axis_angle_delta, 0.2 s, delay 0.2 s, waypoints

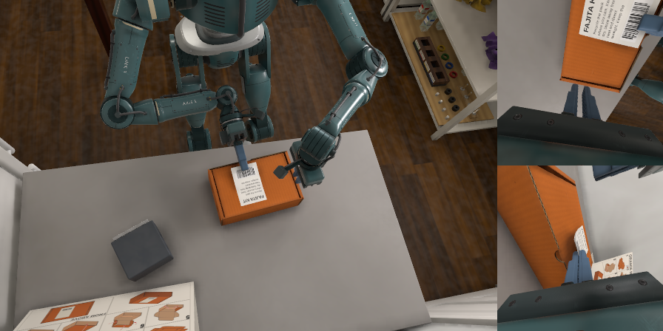R 460 -59 91, 96 3 -27, 28 -1 96, 0. L 543 71 138, 1 0 -100, -100 -1 -1, 10. Base. Camera 814 -226 1035, -35 18 -92, 27 96 8

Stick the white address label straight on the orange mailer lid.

right position: 0.0 0.0 0.0; rotation: 0.20 0.97 0.14 0.1
left position: 0.1 -2.1 -0.3; rotation: -0.54 0.83 0.11 0.5; gripper: 1.0
base: 0.0 0.0 0.0
